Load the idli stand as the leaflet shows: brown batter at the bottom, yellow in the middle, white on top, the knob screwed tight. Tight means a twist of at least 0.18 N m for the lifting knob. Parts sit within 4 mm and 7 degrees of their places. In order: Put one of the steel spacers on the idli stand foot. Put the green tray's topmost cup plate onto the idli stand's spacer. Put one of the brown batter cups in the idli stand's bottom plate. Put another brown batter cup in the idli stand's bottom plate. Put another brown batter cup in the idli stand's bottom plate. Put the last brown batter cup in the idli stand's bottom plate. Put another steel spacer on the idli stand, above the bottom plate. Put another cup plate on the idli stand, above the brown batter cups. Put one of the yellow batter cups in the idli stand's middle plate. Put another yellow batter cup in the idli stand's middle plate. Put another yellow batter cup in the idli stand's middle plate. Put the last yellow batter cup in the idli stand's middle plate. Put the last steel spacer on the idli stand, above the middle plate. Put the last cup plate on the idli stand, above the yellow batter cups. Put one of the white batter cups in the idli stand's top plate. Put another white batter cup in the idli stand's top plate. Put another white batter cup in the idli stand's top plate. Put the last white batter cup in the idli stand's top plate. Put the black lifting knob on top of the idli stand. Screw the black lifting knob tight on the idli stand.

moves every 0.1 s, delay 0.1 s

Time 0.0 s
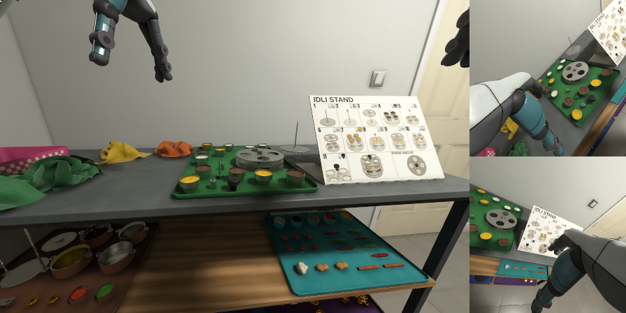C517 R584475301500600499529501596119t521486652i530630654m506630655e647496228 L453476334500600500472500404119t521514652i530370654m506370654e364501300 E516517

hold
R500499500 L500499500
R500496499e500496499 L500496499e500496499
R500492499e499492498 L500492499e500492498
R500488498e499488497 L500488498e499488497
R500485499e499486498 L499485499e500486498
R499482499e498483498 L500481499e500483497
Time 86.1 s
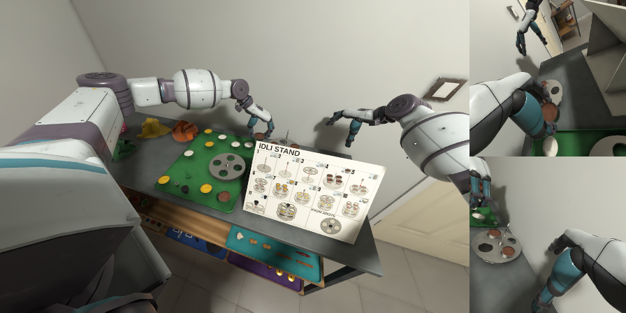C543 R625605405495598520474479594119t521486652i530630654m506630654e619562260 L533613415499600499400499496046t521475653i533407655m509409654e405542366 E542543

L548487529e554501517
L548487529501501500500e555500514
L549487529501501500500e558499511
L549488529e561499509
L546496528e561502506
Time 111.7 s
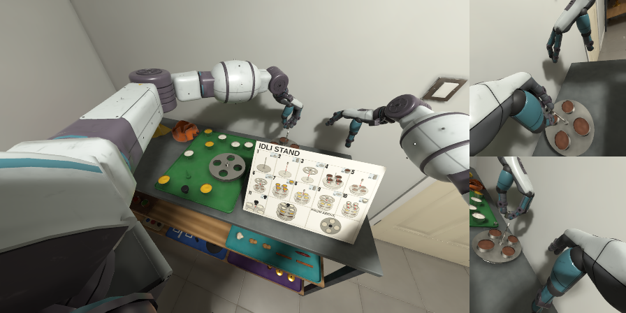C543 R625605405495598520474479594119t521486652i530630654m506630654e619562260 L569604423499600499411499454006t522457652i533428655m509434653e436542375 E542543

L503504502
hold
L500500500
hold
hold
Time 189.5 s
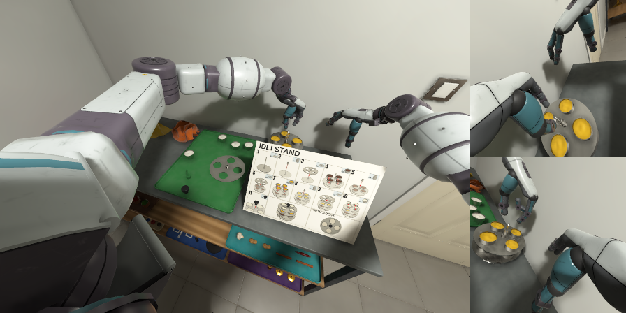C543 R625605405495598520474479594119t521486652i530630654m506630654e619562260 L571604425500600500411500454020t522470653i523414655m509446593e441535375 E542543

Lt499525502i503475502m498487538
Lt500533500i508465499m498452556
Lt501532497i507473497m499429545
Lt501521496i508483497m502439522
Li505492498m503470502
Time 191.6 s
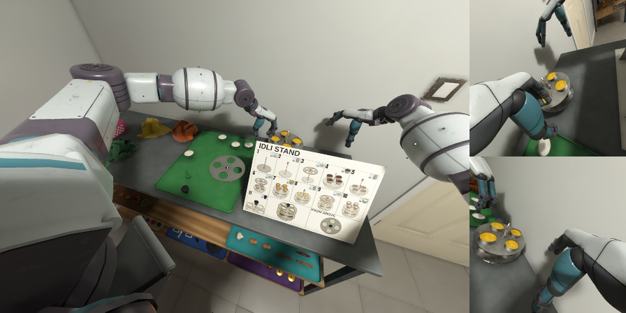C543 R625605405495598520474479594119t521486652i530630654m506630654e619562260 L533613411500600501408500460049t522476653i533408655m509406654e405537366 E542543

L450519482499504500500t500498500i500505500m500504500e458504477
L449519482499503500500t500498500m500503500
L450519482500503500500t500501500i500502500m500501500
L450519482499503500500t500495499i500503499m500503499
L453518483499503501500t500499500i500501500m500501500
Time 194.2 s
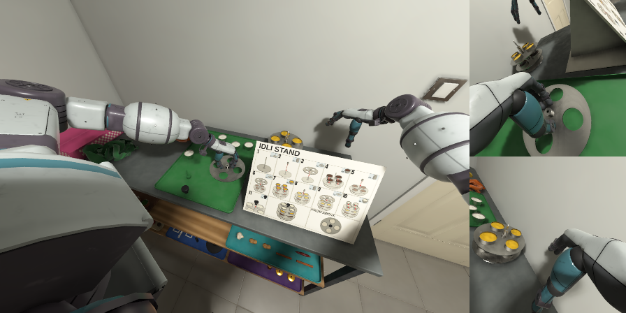C543 R625605405495598520474479594119t521486652i530630654m506630654e619562260 L489646392500600500405500469035t521470653i533414655m509415654e370541344 E542543

hold
Lt500497500i500503500m500503500
Lt500496500i500505500m500505500
hold
Lt500496500i500505500m500505500
Lt500496500i500505500m500505500
Lt500496500i500505500m500505500
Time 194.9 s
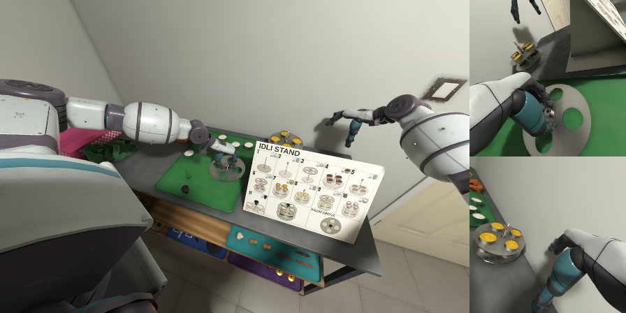C543 R625605405495598520474479594119t521486652i530630654m506630654e619562260 L489646392499600500405499469026t521467653i533420655m509421655e371541344 E542543

Lt500495500i500505500m500505500
Lt500495500i500501500m500505500
Lt500495500m500505500
Lt500495500
Lt500494500m500500499
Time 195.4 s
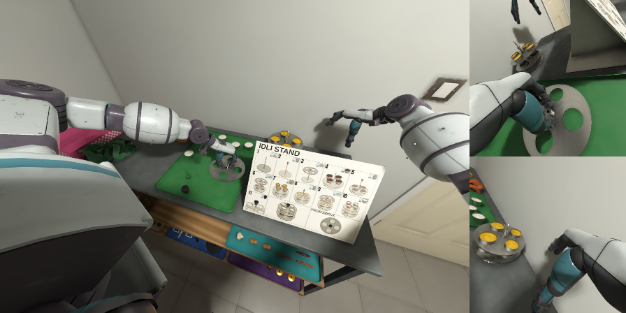C543 R625605405495598520474479594119t521486652i530630654m506630654e619562260 L489646392500600500405500469016t521462653i534423655m509427655e370541344 E542543

Lt500494500
Lt500494499
Lt501492497i499505498m500506498
Lt502485495i499510497m500510497
Lt502480493i498512496m499513495
L500496499t502480493m499511496
L501487499t502480493m499508496
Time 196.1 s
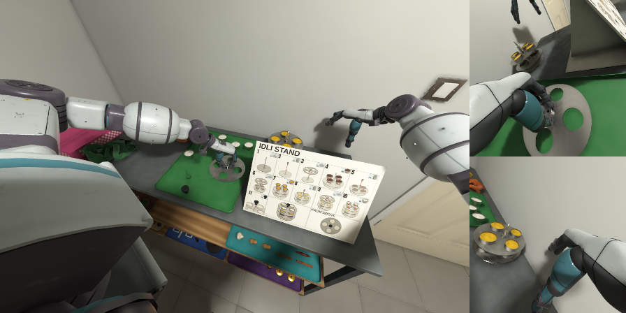C543 R625605405495598520474479594119t521486652i530630654m506630654e619562260 L489646392499600500405499469010t522457653i534424654m509430654e371541344 E542543

L505476503t502480493i498512496m500504498
L511468507i498513496
L520465513500499500500
L529466520500498500500
L537468526500498500500e526497523
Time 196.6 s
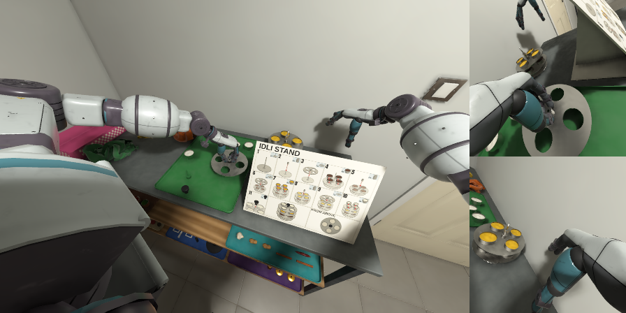C543 R625605405495598520474479594119t521486652i530630654m506630654e619562260 L491636394500600500405500469007t522456653i534423655m508433653e371540344 E542543

L541472528500498500500
L545472530500497500500
L546472529500497500500
L545475526500497500500
L546475523501496500500
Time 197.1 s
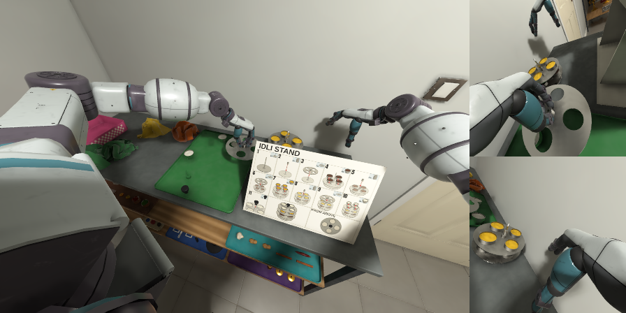C543 R625605405495598520474479594119t521486652i530630654m506630654e619562260 L512620408500600499407499464007t522456652i534423655m508433653e386539356 E542543

L547474521501496500500i497514495m500503499
L548475518501497500500e542491520
L550474516501497500500e544490519
L551475512501497500500e544490517
L551476510501497500500e545492515
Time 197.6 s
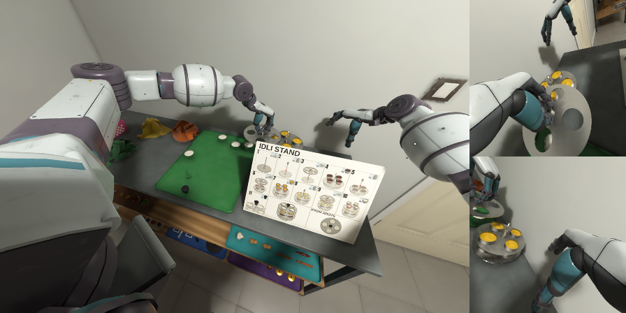C543 R625605405495598520474479594119t521486652i530630654m506630654e619562260 L536608418499600499409499459007t521456652i534423655m508433653e408536367 E542543

L552476509501497499500e545491513
L551478508501497499500e548491512
L549486507501497500500e545494509
L541497506e540498507
L530510505e530503504
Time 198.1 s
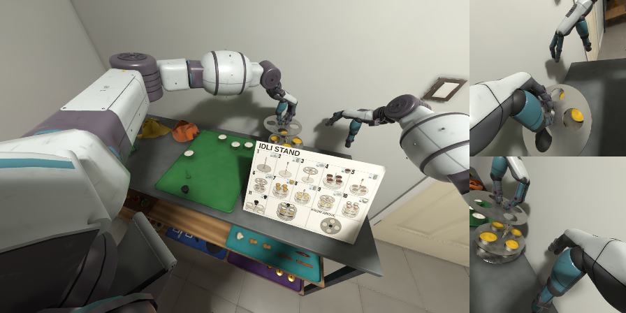C543 R625605405495598520474479594119t521486652i530630654m506630654e619562260 L562598423500600499411499454007t521456652i534423655m508433653e431532374 E542543

L517520503e518507502
L506520501
L500514500
L498507500
L500501500i498515495m500502499
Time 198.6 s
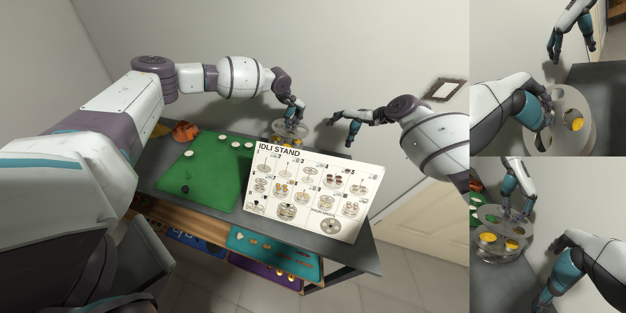C543 R625605405495598520474479594119t521486652i530630654m506630654e619562260 L571605424499600500411499454007t521456652i534423655m508433653e440535375 E542543

hold
hold
hold
hold
hold
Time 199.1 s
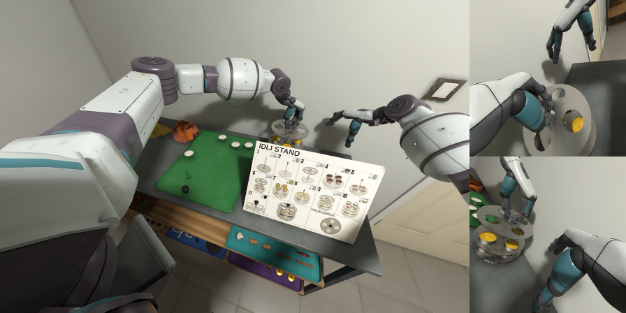C543 R625605405495598520474479594119t521486652i530630654m506630654e619562260 L571605424500600500411500454007t521455652i535424655m508432653e440535375 E542543

hold
L499502501
L497504502
L497506502
L499505501
L500505500
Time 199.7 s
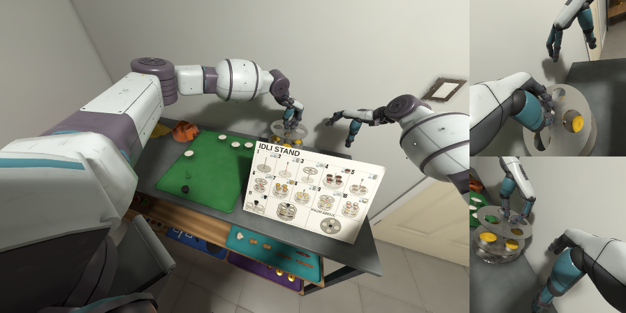C543 R625605405495598520474479594119t521486652i530630654m506630654e619562260 L570607425500600500411500454007t520455652i535424655m508432653e440536375 E542543

L500506499
L500506500
L500506500
L500504500
L500502500
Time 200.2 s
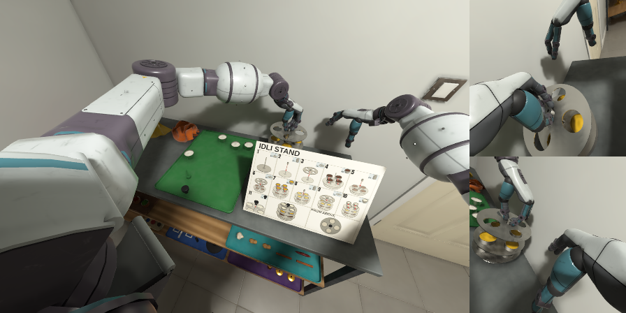C543 R625605405495598520474479594119t521486652i530630654m506630654e619562260 L570610425500600500411500454007t520455652i535424655m508432653e440537375 E542543

Lt504482494i496516495
hold
hold
L500508500500490500500
L500515499500482500500
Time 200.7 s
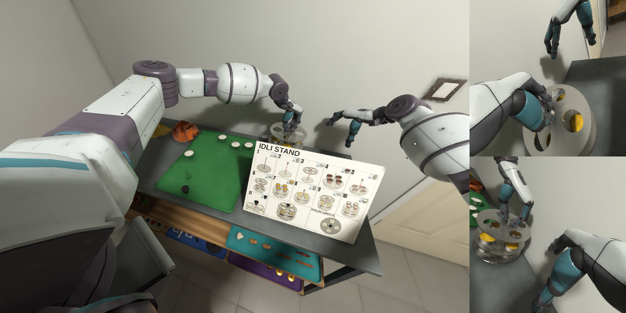C543 R625605405495598520474479594119t521486652i530630654m506630654e619562260 L570610425500600500411500454007t521455652i534423655m508432653e440537375 E542543

L500518499500485500500e504500501
L499519499t504481494i498511497m500507497
L500513501500498501500
L500502501
L499501500500500500500
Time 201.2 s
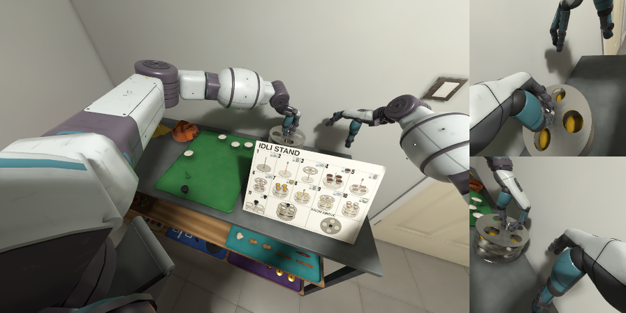C543 R625605405495598520474479594119t521486652i530630654m506630654e619562260 L570616424500600500421500439007t521455653i535424655m508433653e441537375 E542543

hold
hold
Lt502483494i497512496m500504498
L500502500t501491497i499506498m500502499
L500501500t500499500i501500500m500501500
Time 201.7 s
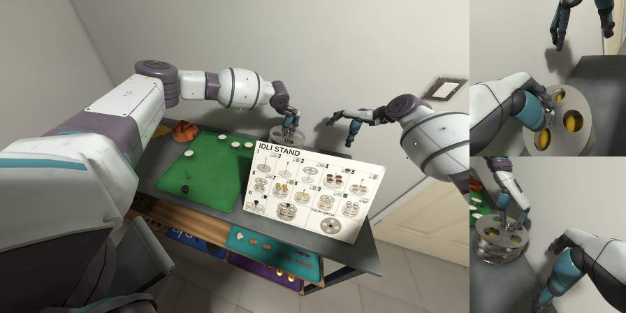C543 R625605405495598520474479594119t521486652i530630654m506630654e619562260 L570616424500600500421500439006t521455653i535423655m508433653e441537375 E542543

Lt500501500i500499500m500499500
L500500500
L500499500t500501500i499499500m500499500
Li500499500m500498500
L498489500t500505500i500495500m500494500
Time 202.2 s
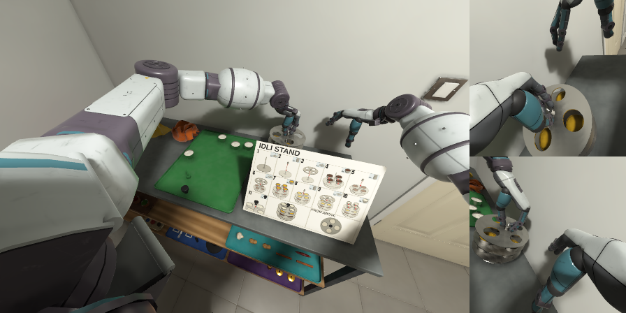C543 R625605405495598520474479594119t521486652i530630654m506630654e619562260 L570616424500600500421500439010t521457653i535421656m508432653e441537375 E542543

L495473499t501510500i499493499m500486501
L483466498t501512500i499492499m500483501
L465476496t500512500i499492499m500485501e463488494
L448493496t500511500i500491500m501489501e451494491
L442504496t500511500i500491500m501490500e448500489
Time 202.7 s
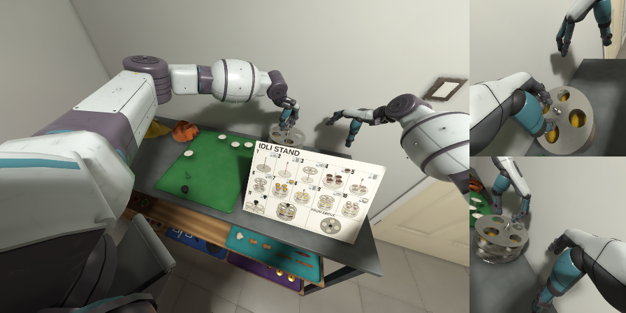C543 R625605405494598520474479594119t521486652i530630654m506630654e619562260 L563606424500600500421500439036t521469653i534412655m508414654e433534374 E542543

L441511495499501500500t500511500i500490500m500489500e446505486
L441513495t500510500i500492500m500491500e448506484
L442511495t500506500i500496500m500494500e448505481
L441512495e450504479
L441513494
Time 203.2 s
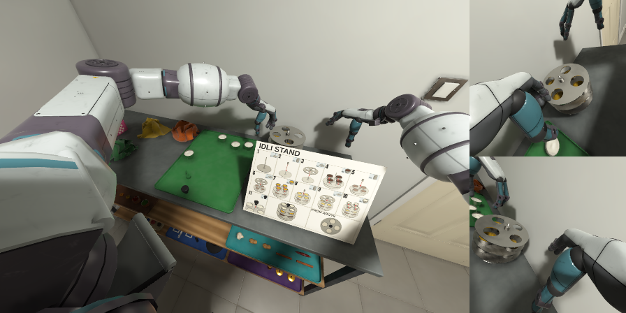C543 R625605405495598520474479594119t521486652i530630654m506630654e619562260 L534610421500600501420501439064t521484653i534399655m509400654e406535367 E542543

L441512495499501501500
L442512495
L441512495
L442512495500501500500
L442512495
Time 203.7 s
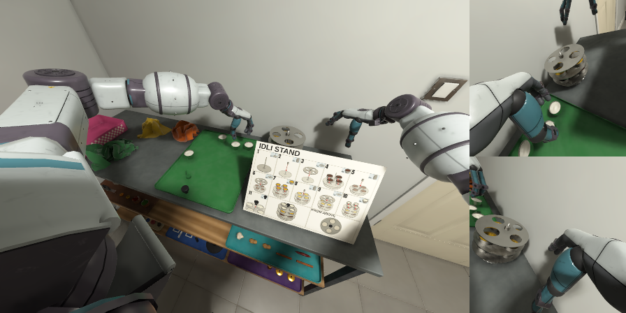C543 R625605405495598520474479594119t521486652i530630654m506630654e619562260 L505616419500600500420500440065t521485653i534399655m509399654e383538354 E542543

L441513495
L441512495
L441512495
L442512495
L441512495499501500500e471502467
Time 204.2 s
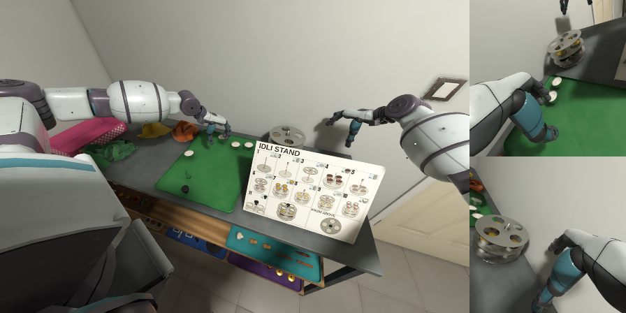C543 R625605405495598520474479594119t521486652i530630654m506630654e619562260 L475622416500600501419500441065t521485653i534399655m509399654e364538338 E542543

L441512495e473504466
L443512495
L447511496
L453513496
L461513497
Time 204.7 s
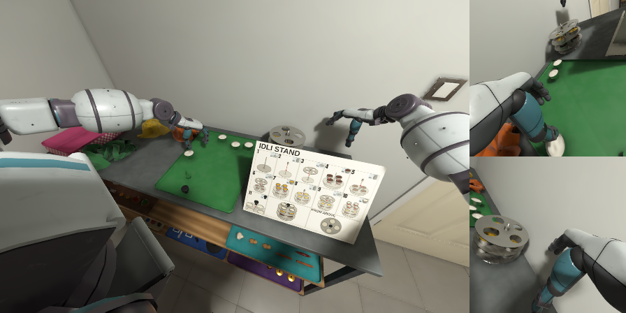C543 R625605405495598520474479594119t521486652i530630654m506630654e619562260 L447627414500600500419500442065t521485653i534399655m509399654e351539321 E542543

L473514498
L484516499
L493514500e500504500
hold
L500502500
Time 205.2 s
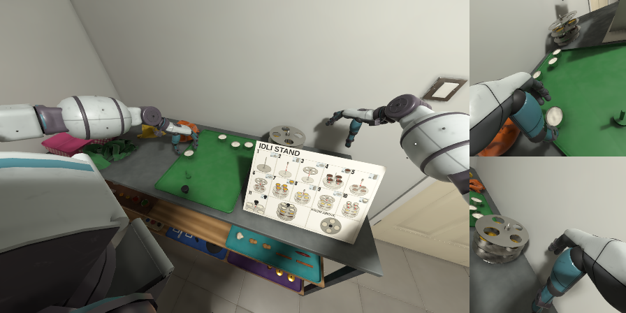C543 R625605405495598520474479594119t521486652i530630654m506630654e619562260 L434634413500600500419500442065t521485653i534399655m509399654e348539316 E542543

hold
hold
hold
hold
L501508500
L502516499
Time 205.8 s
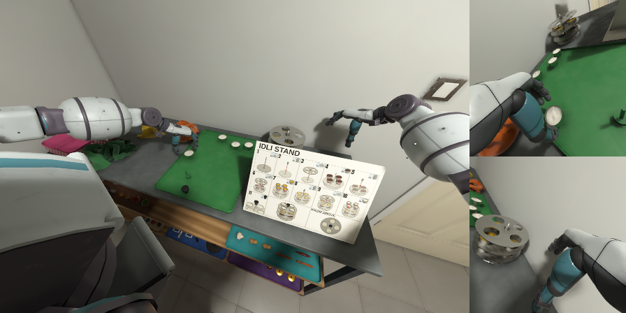C543 R625605405495598520474479594119t521486652i530630654m506630654e619562260 L434635413500600500419500442065t521485653i534399655m509399654e348540316 E542543

L502519499
L500514500
L500508500
hold
hold
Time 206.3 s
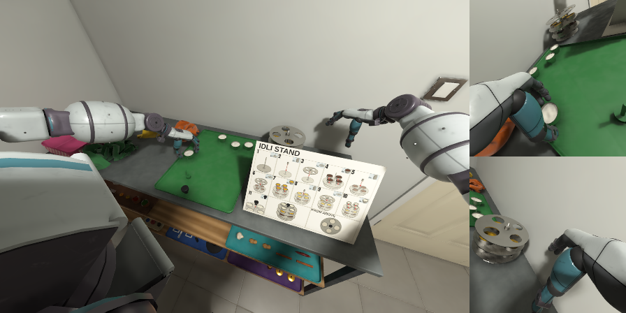C543 R625605405495598520474479594119t521486652i530630654m506630654e619562260 L434641413500600499419500442065t521485653i534399655m509399654e349539318 E542543

L500500500
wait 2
Lt500495500i500504500m500503500
Lt500491500i500507500m500507500
Lt500488500i500510500m500510500
Lt500496500i500505500m500510500
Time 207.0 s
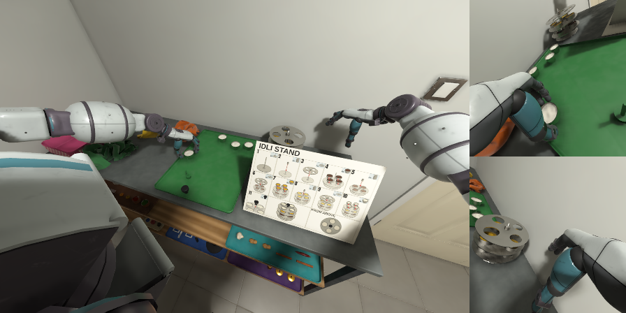C543 R625605405495598520474479594119t521486652i530630654m506630654e619562260 L435642413500600500419500442058t521481653i534402655m509401654e349539319 E542543

Lt500497500i500501500m500505500
Lt500499500i499502500m500500499
Lt501490499i499505499m500502499
Lt501484497i499508498m500505498
L501495500t501483497i499509499m500507499
L503486500t501482497i499510499m500508499
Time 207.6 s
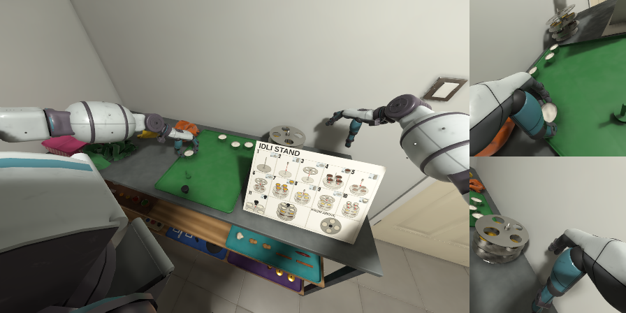C543 R625605405495598520474479594119t521486652i530630654m506630654e619562260 L435642413500600500419500442047t521476653i533407654m509408654e349539319 E542543

L510478500501501500500m499509498
L522476500500502500500
L535479499500502500500
L547482500500503500500
L553485500500504500500
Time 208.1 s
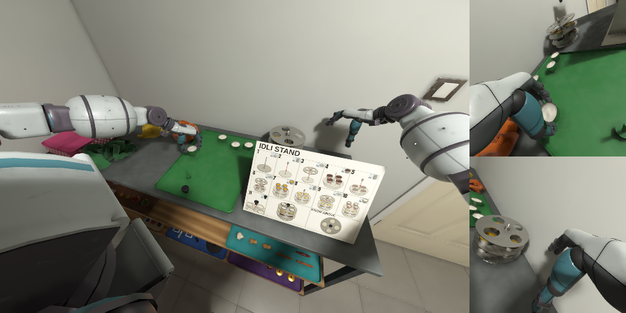C543 R625605405495598520474479594119t521486652i530630654m506630654e619562260 L443633413500600500418500443046t521475653i533408655m508409654e350539320 E542543

L556485499500504500500
L555485499500504500500
L556485498500504500500
L556485499500504500500
L556486499500505500500
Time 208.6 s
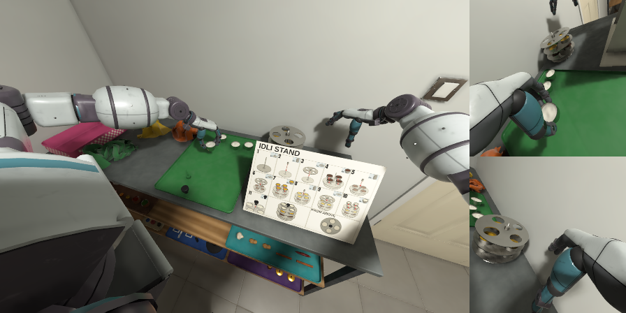C543 R625605405495598520474479594119t521486652i530630654m506630654e619562260 L470625412500600500414500449046t521475653i533408655m508409654e360538334 E542543

L556486499500505500500
L556486500500505499500
L556485499500505499500e534496530
L556485499501505500500
L557484499501505500500
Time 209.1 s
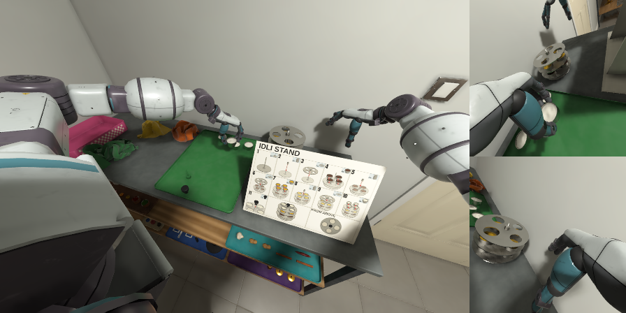C543 R625605405495598520474479594119t521486652i530630654m506630654e619562260 L497619411500600499410500456046t521475653i533408655m508409654e376538349 E542543

L557486498500505500500
L556486499500504499500
L556485499500504499500
L555486499500504500500e546493523
L556485499501505500500e547492521
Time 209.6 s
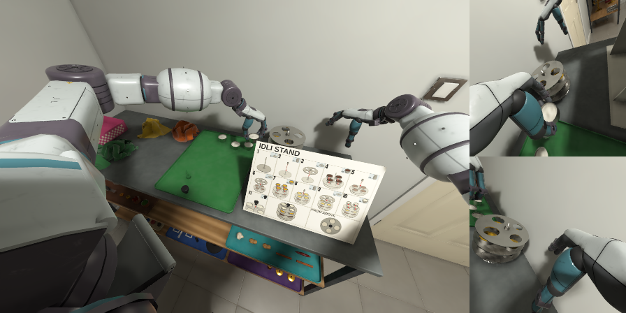C543 R625605405495598520474479594119t521486652i530630654m506630654e619562260 L526611411500600500407500463046t521475653i533408655m508409654e396536362 E542543

L557485499501505500500e548492519
L556485499501504500500e549494517
L554487499500503500500e549495515
L551488499500503499500e546496512
L544494500501503499500e540498509
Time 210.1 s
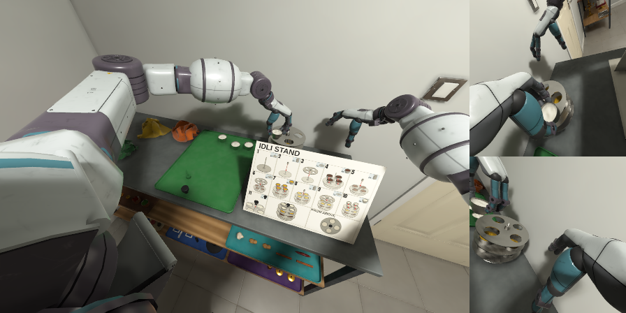C543 R625605405495598520474479594119t521486652i530630654m506630654e619562260 L554604410499600500404499470046t521475653i533408655m508409654e421533372 E542543

L535502499501502499500e533501506
L524510499e523504504
L512514500e513505502
L502515501
hold
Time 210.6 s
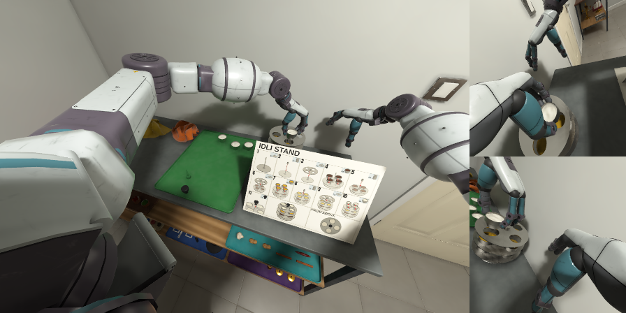C543 R625605405494598520474479594119t521486652i530630654m506630654e619562260 L569606410500600500404499473046t521475653i533408655m508409654e436533375 E542543

hold
L500500499
hold
hold
hold
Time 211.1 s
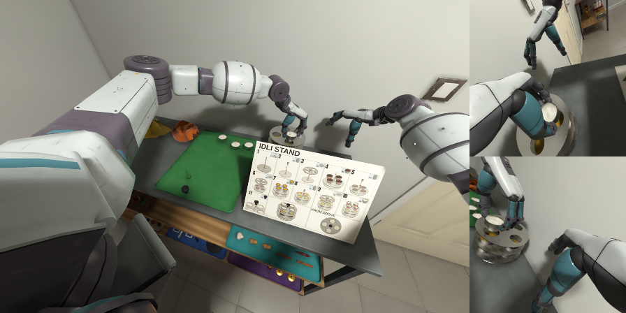C543 R625605405495598520474479594119t521486652i530630654m506630654e619562260 L570608410500600500404500473046t521475653i533408655m508409654e436534375 E542543

hold
L500505500t500483496m501507498
L500510499
L500515499
L500515500
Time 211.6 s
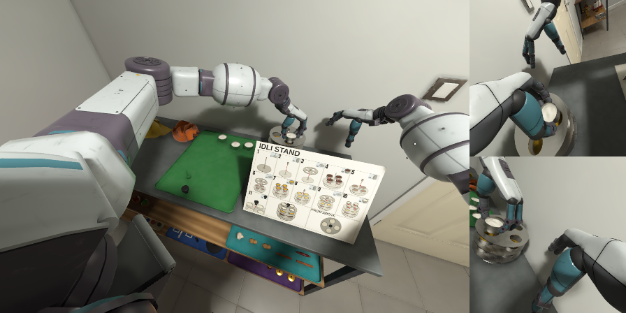C543 R625605405495598520474479594119t521486652i530630654m506630654e619562260 L570611410500600500404500473046t520475653i534408655m509409654e436535375 E542543

L500514501
L499511500
L499508499503500500500
L499505498505500500500
L500503498505500500500
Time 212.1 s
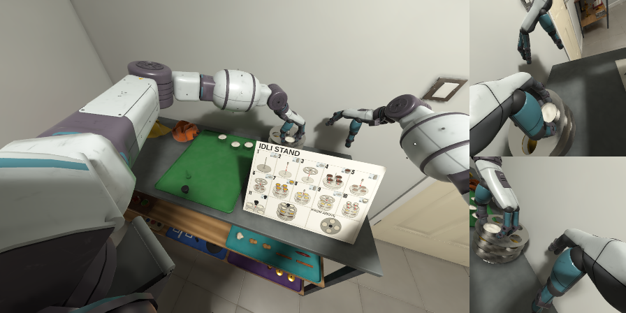C543 R625605405495598520474479594119t521486652i530630654m506630654e619562260 L569617410500600502404501473046t520475653i534408655m509409654e436538375 E542543

L500502498504500500500t502483497
hold
hold
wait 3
L500501500t501491499i500505499m500504499
Lt500501500i500501500m500501500
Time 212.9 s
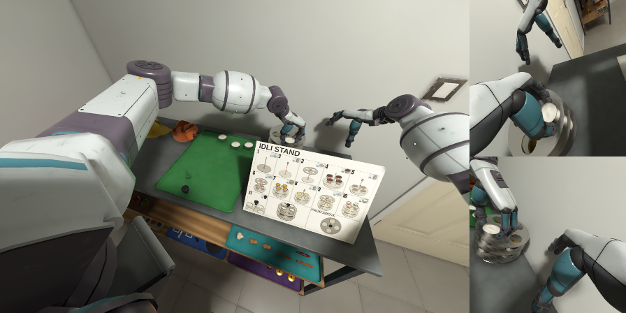C543 R625605405495598520474479594119t521486652i530630654m506630654e619562260 L569617410500600507404502473046t520475653i534408655m509409654e436537375 E542543

Li500499500m500499500
hold
Lt500499500i500498500m500498500
Lt500501500i500498500
Lt500504500i500494500m500495500
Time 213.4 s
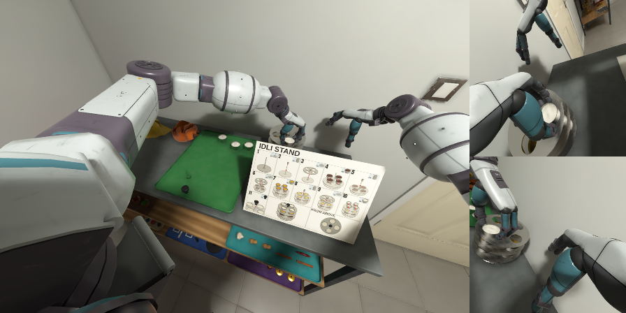C543 R625605405495598520474479594119t521486652i530630654m506630654e619562260 L569617410500600507404502473050t520478653i534407655m509407654e436537375 E542543

Lt501509500i500490500m500490500
Lt502510500i500490500m500489500
Lt502509500i500493499m499491500
Li500499500
Li500502500
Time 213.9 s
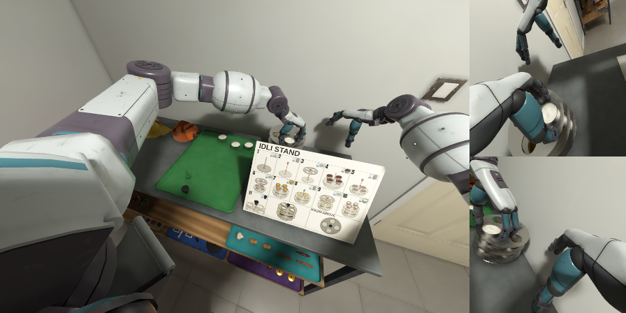C543 R625605405495598520474479594119t521486652i530630654m506630654e619562260 L569617410500600507404502473071t521487653i534396655m509396654e436537375 E542543

L500500500t500498500i500503500m500502500
L500498500t500492500
L499489501t500486500i499504500m500505500e498493500
L497475502t501481499i499507500m500508499e494487499
L487468506t500503500i500500501m500502500e484487497
L471474513i501498500e474492495
